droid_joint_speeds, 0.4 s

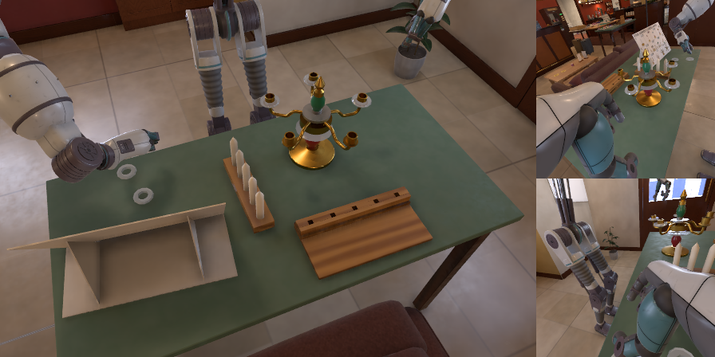R joints 85 65 -112 88 134 -78 -79, 408 -400 94, -60 -1 -80, -7 100 4, 40, tips 22 17 146, 22 100 147, 9 54 92. L joints 89 103 -98 119 122 -47 -37, 387 447 262, -22 -26 -94, -78 63 0, 40, tips 22 -16 146, 22 -99 147, 8 -54 93. Torso joints 549. Base. Camera 1267 -291 941, -58 20 -79, 32 95 0

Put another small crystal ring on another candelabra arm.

[-0.14, -0.05, 0.00, -0.29, -0.04, -0.09, -0.23, 0.67, 0.000, 0.000, 0.000, 0.000, 0.000, 0.000, 0.000, 0.000, 0.000, -0.01, 0.00, -0.01, 0.00, 0.00, 0.00, 0.00, 0.66, 0.000, 0.000, 0.000, 0.000, 0.000, 0.000, 0.000, 0.000, 0.000, 0.002, 0.000, 0.000, 0.000]
